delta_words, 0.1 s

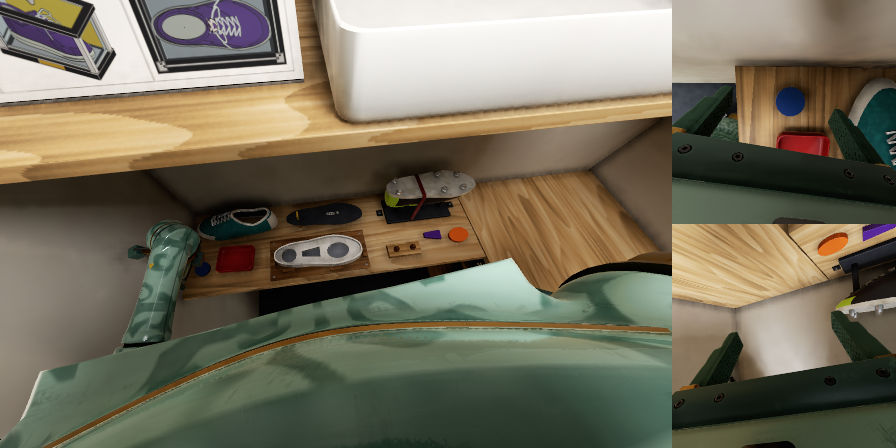R 465 500 125, 34 55 76, -94 12 33, 102. L -428 631 201, -38 92 2, 7 1 100, 110. Base. Camera 716, 0 88 48, 100 0 0

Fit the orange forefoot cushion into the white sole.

R left 2 down 7 away 9 cw 4 tipleft 6 close 14 L right 0
